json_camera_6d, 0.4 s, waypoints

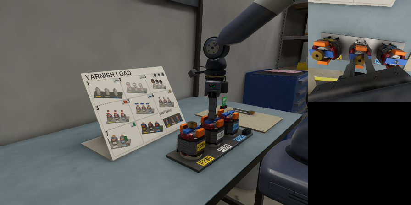R 204 39 728, 0 97 24, 38 -22 90, 29. Base. Camera 331, 0 -97 -25
{"arm": {"position": [0.204, 0.039, 0.728], "rotation": [-0.927, -0.087, 0.365, 0.375, -0.222, 0.900], "gripper": 0.029}, "base": [0.000, 0.000, 0.000]}

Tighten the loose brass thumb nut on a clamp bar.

{"arm": {"position": [0.206, 0.039, 0.729], "rotation": [-0.930, -0.084, 0.358, 0.367, -0.223, 0.903], "gripper": 0.044}, "base": [0.000, 0.000, 0.000]}
